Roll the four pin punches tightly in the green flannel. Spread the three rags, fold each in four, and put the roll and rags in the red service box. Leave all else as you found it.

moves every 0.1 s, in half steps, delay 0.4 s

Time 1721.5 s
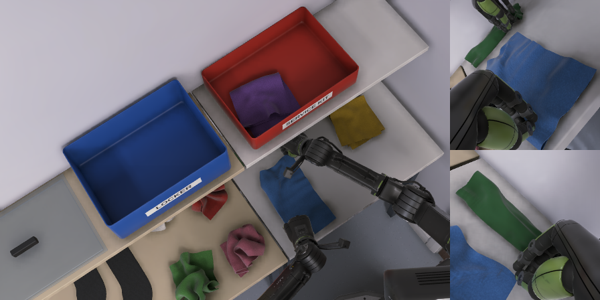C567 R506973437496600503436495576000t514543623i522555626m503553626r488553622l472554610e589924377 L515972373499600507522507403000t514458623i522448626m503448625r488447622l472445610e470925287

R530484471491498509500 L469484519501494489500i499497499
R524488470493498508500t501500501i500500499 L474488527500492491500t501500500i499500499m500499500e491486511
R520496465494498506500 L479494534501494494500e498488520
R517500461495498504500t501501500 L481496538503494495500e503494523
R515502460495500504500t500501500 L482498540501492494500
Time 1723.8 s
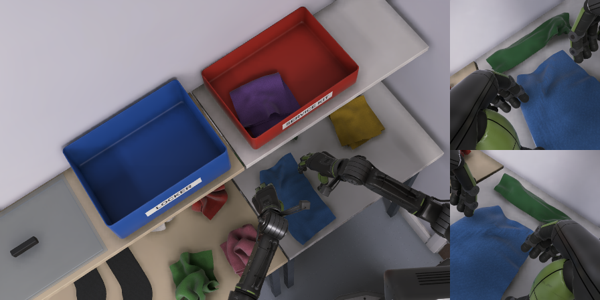C567 R522967412480597487434496575062t515508625i521586625m504585626r487586622l473588609e615937367 L496967396520597512540504408063t515492624i521415625m504414625r487414622l473412609e468919295

R493514492 L505512498502500501500
R493516492 L505516498
R493518492 L506518497
R493520492502498501500 L505518498502500501500
R496520495 L504520497
R497520496 L504520497
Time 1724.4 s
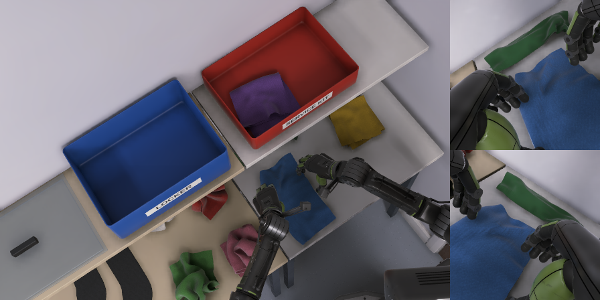C567 R521970411480597487434496575062t515508625i521586625m504585626r487586622l473588609e614938366 L497969396520597513540504408063t515492624i521415625m504414625r487414622l473412609e469920295

R499516497 L503516499
R501510498 L501510498
R501504498 L499504497
hold
hold
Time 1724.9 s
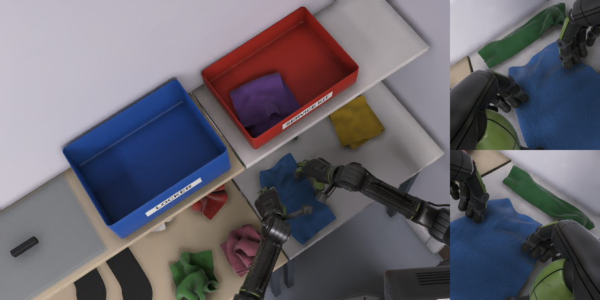C567 R519976410480597487433496574062t515508625i521586625m504585626r487586622l473588609e614939364 L498975396520597514540505408063t515492624i521415625m504414625r487414622l473412609e471922294

L501498498
hold
R500500500 L501500498
R500502500 L501502498
R499504497 L503502499
hold
R499502497 L501500498
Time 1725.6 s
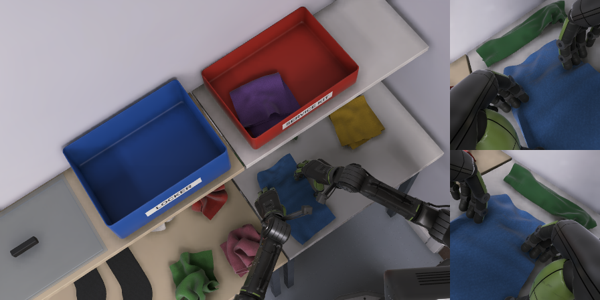C567 R519977410479597488433495574062t515508625i521586625m504585626r487586622l473588609e614939364 L498976396519597514540505408063t515492624i521415625m504414625r487414622l473412609e471923294

R499504497 L501502498
L501502498
L500502500
L500504500
hold
